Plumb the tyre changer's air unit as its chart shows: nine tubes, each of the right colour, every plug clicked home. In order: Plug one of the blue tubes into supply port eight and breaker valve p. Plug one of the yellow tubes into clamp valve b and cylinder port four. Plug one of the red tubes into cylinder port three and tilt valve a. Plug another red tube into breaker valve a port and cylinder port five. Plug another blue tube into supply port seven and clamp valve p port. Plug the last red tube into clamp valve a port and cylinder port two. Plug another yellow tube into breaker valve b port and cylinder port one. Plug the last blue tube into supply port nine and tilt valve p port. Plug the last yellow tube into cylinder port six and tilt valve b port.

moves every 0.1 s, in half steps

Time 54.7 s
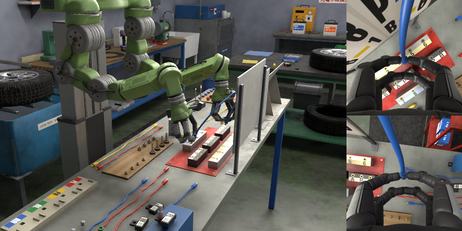C520 R517635558532594489467500406009t517487631i518512630m482505631r482495631e429597597 L557639620512596475410500456009t519512631i518487631m482495629r482505629e487603675

R494516527496518491500 L511490517500492500500
R497508514497510495500 L506494510500496500500
hold
hold
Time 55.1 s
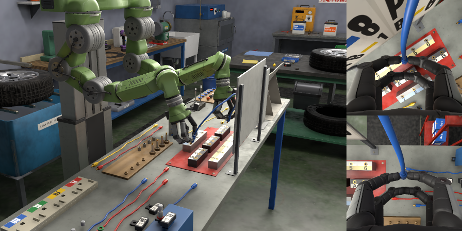C520 R516637561535592484458500409009t517487631i518512630m482505631r482495631e425599600 L559638623513596476412500452009t519512631i518487631m482495629r482505629e488603675

hold
hold
hold
L496498501
hold
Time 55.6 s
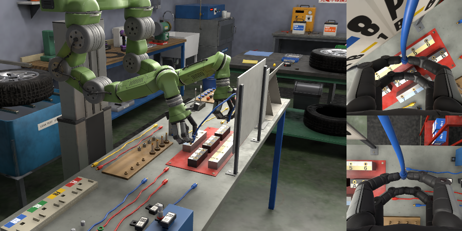C520 R516637561535592484459500409009t517487631i518512630m482505631r482495631e425599600 L559638623513596476412500453009t519512631i518487631m482495629r482505629e488603675

R498500502
hold
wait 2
R498498502 B499502500
B497509500
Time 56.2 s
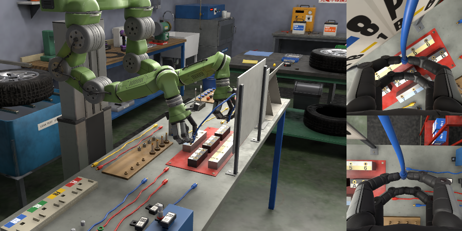C520 R516638561535592484459500409009t517487631i518512630m482505631r482495631e425599600 L559638623513596476412500453009t519512631i518487631m482495629r482505629e488603676

L498498502 B493519499
B490529499
B486538499
B484546499
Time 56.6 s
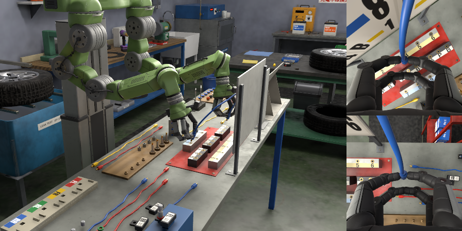C520 R517638572535592484458500409009t517487631i518512630m482505631r482495631e426599612 L560638633513596476412500453009t519512631i518487631m482495629r482505629e489603687

B481553499
B480558498
B479561498
B478562498
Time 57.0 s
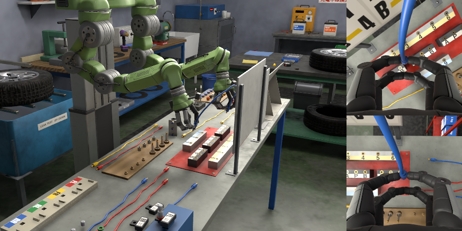C520 R520637598535592484458500409009t517487631i518512630m482505631r482495631e429599637 L563638659513596476412500453009t519512631i518487631m482495629r482505629e493603712

B478562499
B478560499
B480557498
B481552498
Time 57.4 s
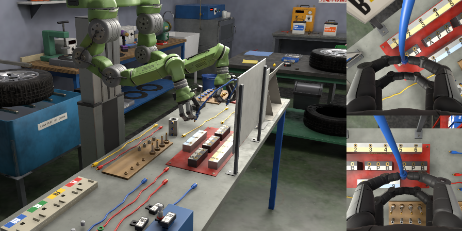C520 R523637622535592483458500409009t517487631i518512630m482505631r482495631e432599665 L566638683513596476411500453009t519512631i518487631m482495629r482505629e496603739

B484546499
B487538499
B490528499
B493518500
